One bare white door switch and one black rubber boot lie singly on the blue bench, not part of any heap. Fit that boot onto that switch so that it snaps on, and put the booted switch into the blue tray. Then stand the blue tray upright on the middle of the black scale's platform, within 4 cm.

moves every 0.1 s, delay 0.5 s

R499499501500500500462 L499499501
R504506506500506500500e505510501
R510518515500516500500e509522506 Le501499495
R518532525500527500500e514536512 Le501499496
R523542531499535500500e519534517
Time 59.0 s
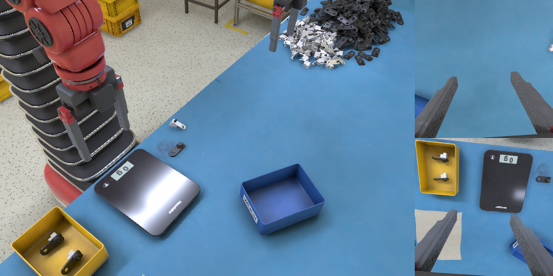C549 R451626356500600500561500579080e410549384 L545640454500600500561500579080e508565487

R522543534499535500500e523517518 Le501500499
R517536531499530500500e527494519
R512526526499525500500e528485518
R509521522499522499500e524490517 L498498502
R512526526499525499500e524502519
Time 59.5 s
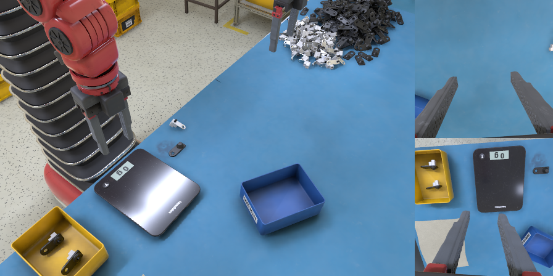C549 R455633361500600500576500565042e412555386 L545640453500600500561500579080e508565487

R515535533499530499500e527512522
R518543543499535500500e532520527
R519546549499536500500e535521532 L499499501
R518546553499536500500
R518543552499535499500
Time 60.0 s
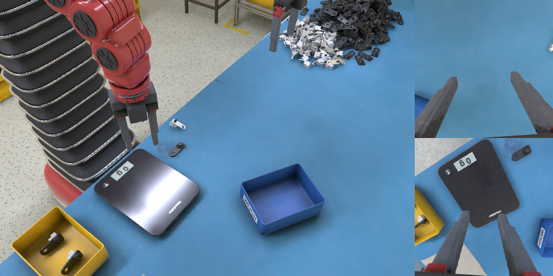C549 R463648373499600500596501528042e423557394 L545640454500600500561500579080e508565487

R516540551499534499500e531523533
R513537550499531499500e525525531
R510529542499526499500e516523525 L498499501
R507521530499519499500e510519517
R504511516500512499500e504513506
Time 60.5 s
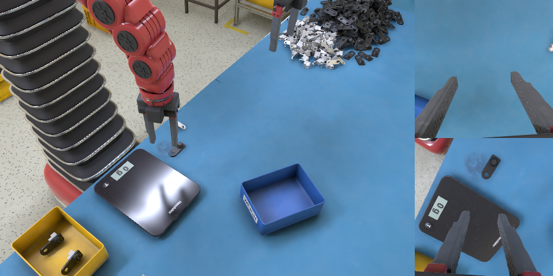C549 R471667392499600501597501477042e436564405 L545640454500600500561500579080e508565487

Re502507501
hold
hold
hold
R499499501
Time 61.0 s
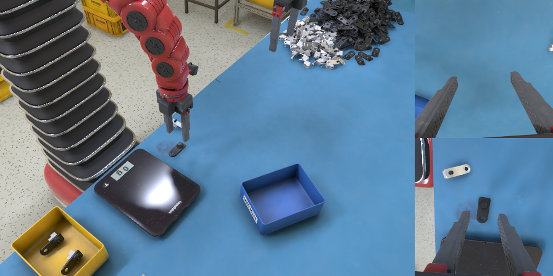C549 R477681410500600500580500441042e446573418 L545640454500600500561500579080e508565487

hold
R499501500
R498510499500499500500
R498519499e500523492
R498524499e497529491
R499522498e495526492
R498516498
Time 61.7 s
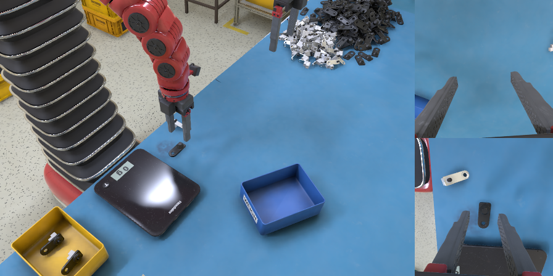C549 R477682411500600500579500438042e446575418 L545640454500600500561500579080e508565487

R498510499
R499505500
R499502500
R499500499
hold
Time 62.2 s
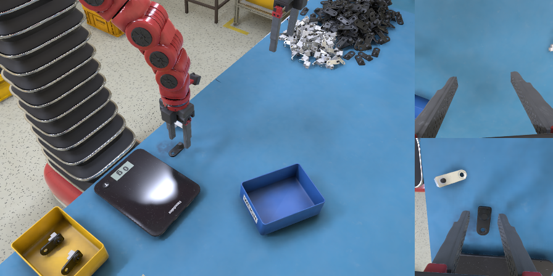C549 R477690410500600501579501439042e446582416 L545640454500600500561500579080e508565487

R499499500500499500460
R499499500500499500460
R499499501500500500460
R499499500500500500471
hold
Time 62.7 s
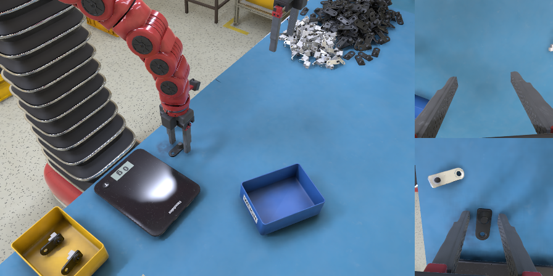C549 R477693410500600500579500439042e446585415 L545640454500600500561500579080e508565487

hold
hold
hold
R499492500
R499486500499498500500
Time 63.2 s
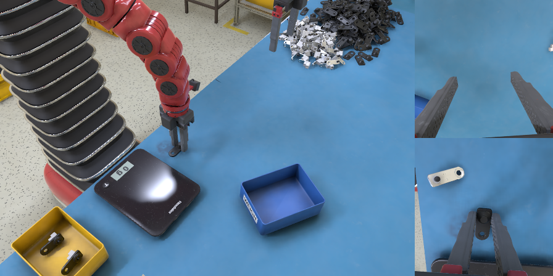C549 R477693409500600500580500439022e446586415 L545640454500600500561500579080e508565487

R500479502500490501500
R500478507501480503500
R501479512503466505500
R503482515505456506500
R504484517507448507500
R502487518508446507500
R502490517509445507500
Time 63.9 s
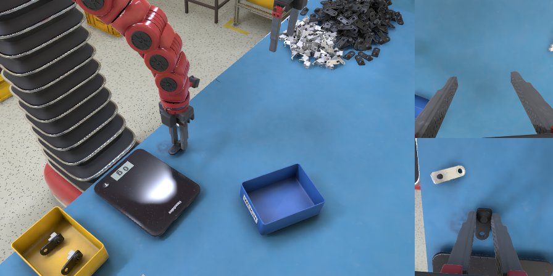C549 R477690409500600500582500442022e445582416 L545640454500600500561500579080e508565487

R501492517510445506500
R501496518511445506500
R502498517512446505500
R502501518514447505500
R502502516514450505500
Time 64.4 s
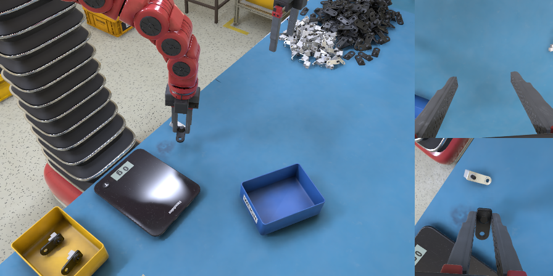C549 R478682415490599503599510503022e446583418 L545640454500600500561500579080e508565487

R502502512512460503500
R500501509508471502500
R500499505504484501500
hold
R498498501
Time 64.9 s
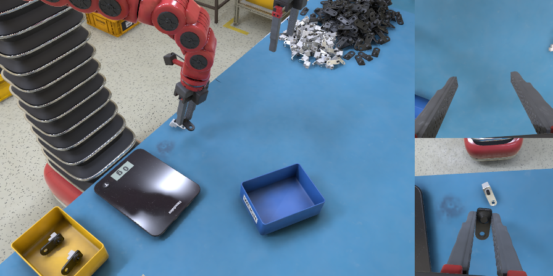C549 R480681423477597507564509576022e452590423 L545640454500600500561500579080e508565487

hold
hold
hold
hold
hold
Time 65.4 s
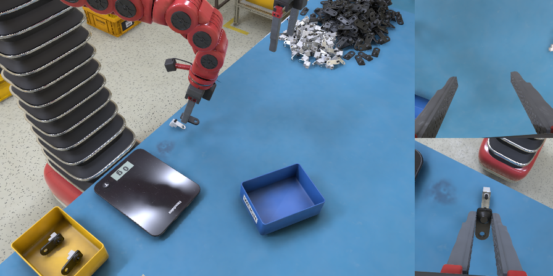C549 R481682426471595508528500596022e457593429 L545640454500600500561500579080e508565487

R495498500
hold
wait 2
R498498501
hold
hold
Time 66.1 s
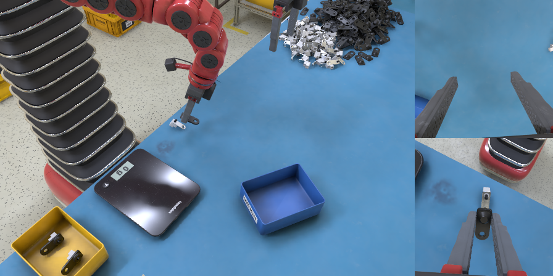C549 R481682426471595508528501596022e457593429 L545640454500600500561500579080e508565487

Re500507502
Re497514505
Re496518507
Re496517508
Re499515508
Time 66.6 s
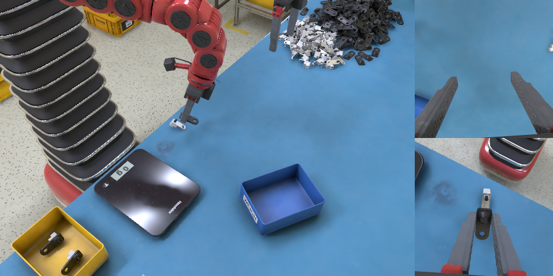C549 R481681426471595508528501596022e457592428 L545640454500600500561500579080e508565487

Re502511507
hold
Re503505504
R497500500
R492504503500499500500
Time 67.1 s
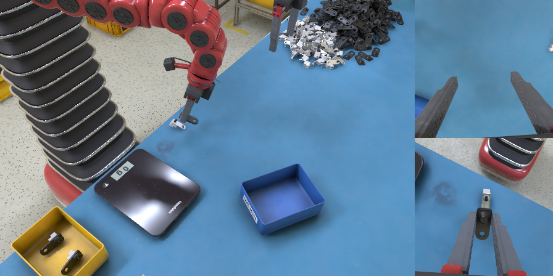C549 R481681426471595508528500596022e455598430 L545640454500600500561500579080e508565487

R486507505e491512505
R484509506501498500500e487514506
R487507505e490510504
R490505504e494505501
R493504503e497501499
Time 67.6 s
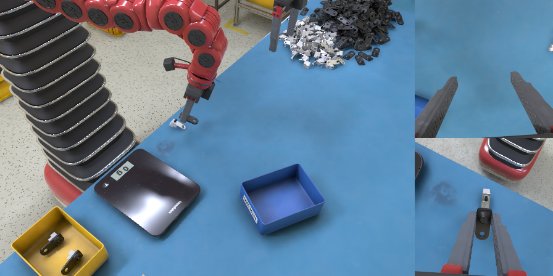C549 R480681426471595508528500596022e454603434 L545640454500600500561500579080e508565487

R495503503e499498497
R496504502e501497495
R497504502e500496495
R497505500e500497494
R497505500e500497493
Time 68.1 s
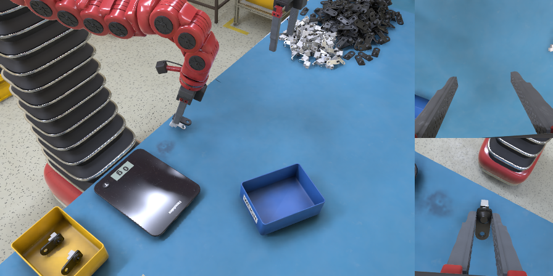C549 R475685428471595508526500596022e449609437 L545640454500600500561500579080e508565487

R496505501e500497493
R495504501e498497494
R493504502500500499500e494499497
R493503502499499496500e487503504
R494501502498500492500e479507514
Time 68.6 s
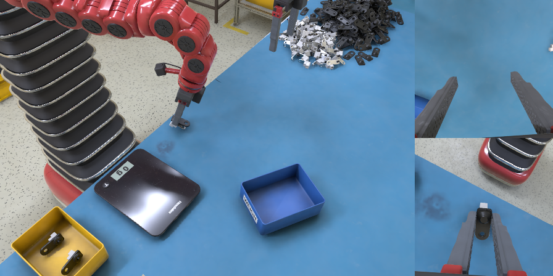C549 R474687429470595508526500596022e448609436 L545640454500600500561500579080e508565487

R496500502497500488500
R497499502497501487500
R497499503496500486500
R497500503496500486500
R495501502496500487500e482513539 Le501500496
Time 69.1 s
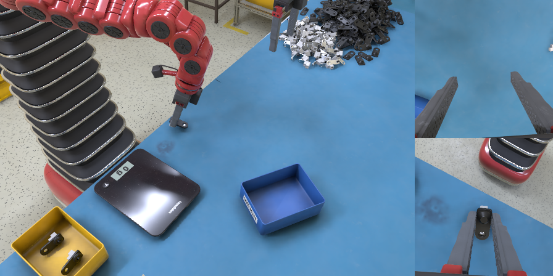C549 R473689429473596507526500597022e446609436 L545640454500600500561500579080e508565487

R493502500496500490500e485512530
R494503499497500494500
R496503499
R497503500
R497504499
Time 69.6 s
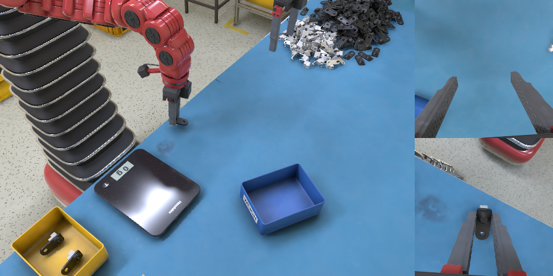C549 R472688430493600503526499596022e436613453 L545640454500600500561500579080e508565487

hold
hold
R496496499e500503498 L499492500e502489499
R497488498e502495501 L500487500e502484498
R502478494499501499500e505489500 L500483500
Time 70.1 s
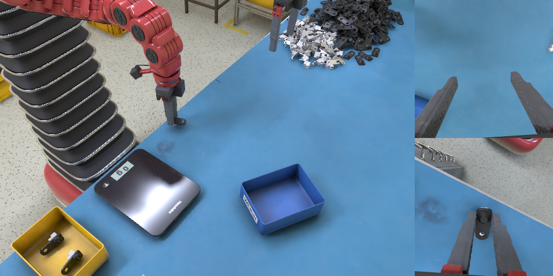C549 R471689430501600500526500596022e432616461 L545640454500600500561500579080e508565487

R509473487497502496500e506485496 L497486500
R520473475495503491500e505489490 L498490500
R531476464493504487500e506498481
R541479452491505483500
R546481447490506480500
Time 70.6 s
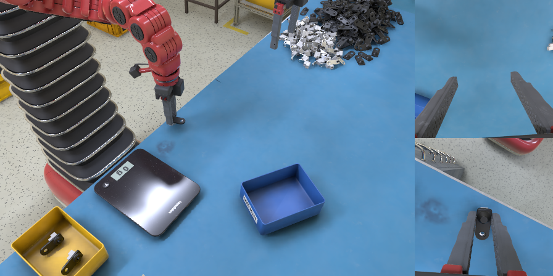C549 R471687430501600500526500596022e432616462 L545638454500600500561500579080e508562487

R549482445490506478500 L498498500
R549484445490506477500
R550487444490506476500
R552491444490506475500
R552493443490506475500
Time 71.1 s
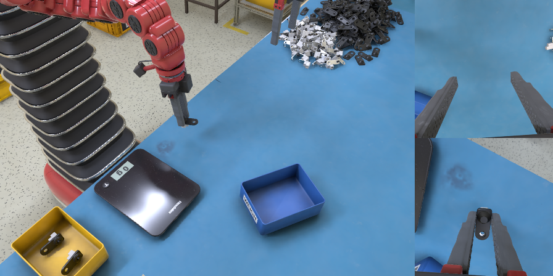C549 R482677416516598491532504595022e434613457 L545635454500600500561500579080e508560487

R551495445491505475500
R547497446492505475500
R543497450493504476500
R534497460495503480500
R523497470497502486500
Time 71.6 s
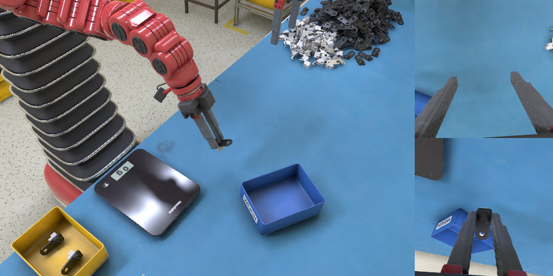C549 R505672392543586474542506590022e435614442 L545635454500600500561500579080e508560487

R512495483498501491500
R504496492
hold
hold
hold
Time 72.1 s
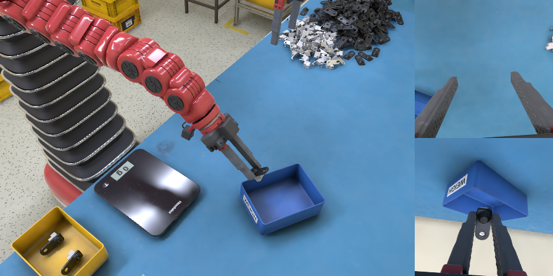C549 R525671370565565461550502587022e436616421 L545635453500600500561500579080e508560487

hold
hold
R499500502 L498498502
R500499503 L497498502
hold
hold
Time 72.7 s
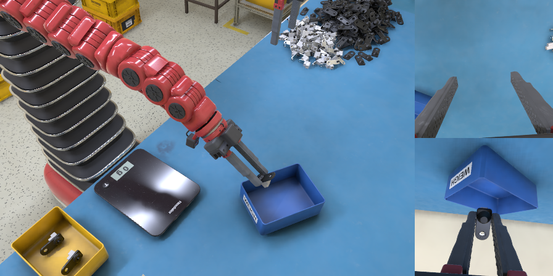C549 R527670366568561460550500586022e436614416 L545635454500600500561500579080e508560487

L498498502
hold
hold
L499499501
L499501501
Re502498496 L498503500e501504497
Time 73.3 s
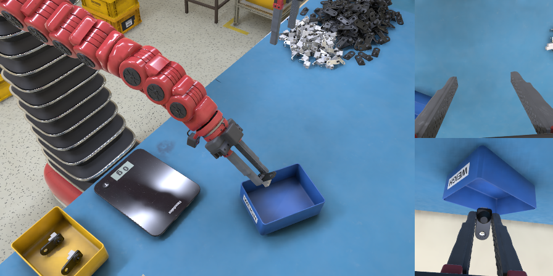C549 R527671367568561460550500586022e437614416 L545635454500600500561500579080e508560487

Re501501497 L498506501e501508498
Re501505498 L498509501e501511498
Re501508499 L499512501e501514498
Re501510500 L499515501e501516497
R500497500500500500500e501511500 L498518501e501518497
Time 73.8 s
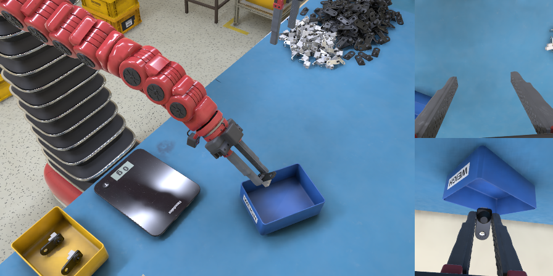C549 R527671367568561460550500586022e437615416 L545635454500600500561500579080e508560487

Re501514501 L498520501e501521498
R499497499e501515501 L498522501e501524498
Re502515502 L499523500e501525497
Re502514501 L499524501e501526497
Re502514501 L498525501e501526497
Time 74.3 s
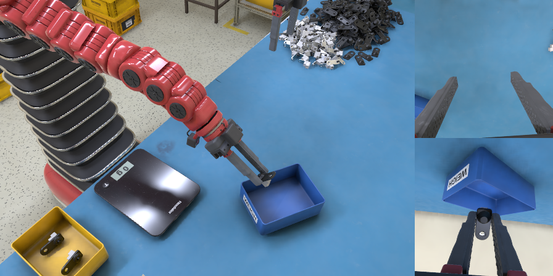C549 R527671367568561461550500587022e436617417 L545640454500600500561500579080e508565487

Re503515501 L498526501e501527498
Re503514500 L498526501e501527498
Re503513500 L499525501e501526497
R499499501e503513499 L499525501e501526497
Re503514499 L499524500e501526498
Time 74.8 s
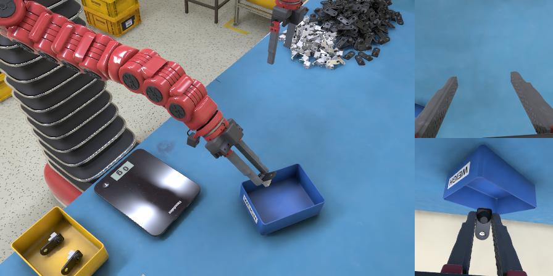C549 R527670367568561460550500586022e436624418 L545651454500600500561500579080e508575487

Re503513499 L498522500e501525498
Re503511498 L498520500e501523498
Re503509497 L498518501e501520498
R499499500e502508497 L498516501e501517498
Re502506497 L498513501e501514498
